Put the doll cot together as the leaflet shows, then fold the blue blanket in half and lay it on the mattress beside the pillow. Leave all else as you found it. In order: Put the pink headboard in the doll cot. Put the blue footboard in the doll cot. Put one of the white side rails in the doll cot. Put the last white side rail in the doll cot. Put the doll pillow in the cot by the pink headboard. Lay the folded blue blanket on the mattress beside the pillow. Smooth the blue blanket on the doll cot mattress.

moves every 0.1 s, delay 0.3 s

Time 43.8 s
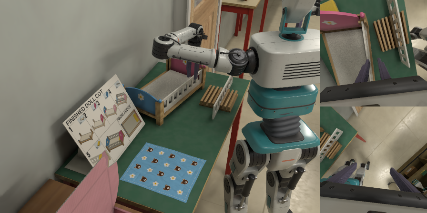C534 R694680675500600500598500520128e758626638 L550728655499600500585501448030e507651594

L548500515500495499500e525486543
L548500516500495499500e528488542
L548500516500495499500e529492539
L546501515501495499500
L540500513501496500500
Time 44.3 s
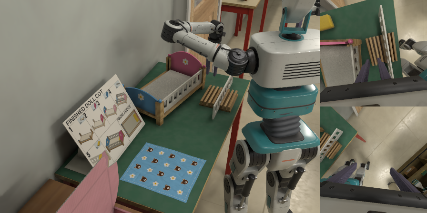C534 R694680675500600500598500520128e758626638 L576728664499600499590500456030e519645619

L530500509500497500500
L518500506500498499500
L507500503
hold
hold
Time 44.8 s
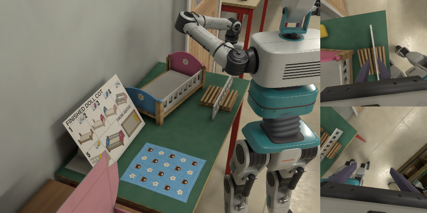C534 R694680675500600500598500520128e758626638 L595728670499600499593500462030e532643633

L500500500
hold
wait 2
L497507493
L493515485500501500500
L490523477
